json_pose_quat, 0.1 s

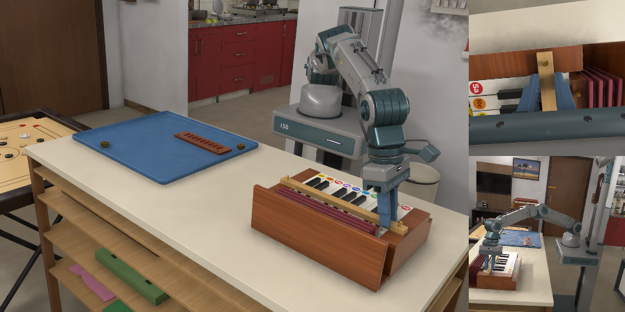R 605 500 104, 1 22 -97, 100 -2 1, 19. Base. Camera 1388 765 551, -69 -60 -39, -67 74 4
{"arm": {"position": [0.605, 0.500, 0.104], "rotation": [0.075, -0.710, -0.696, -0.084], "gripper": 0.019}, "base": [0.000, 0.000, 0.000]}

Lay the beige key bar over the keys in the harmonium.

{"arm": {"position": [0.605, 0.500, 0.103], "rotation": [0.075, -0.711, -0.694, -0.084], "gripper": 0.000}}
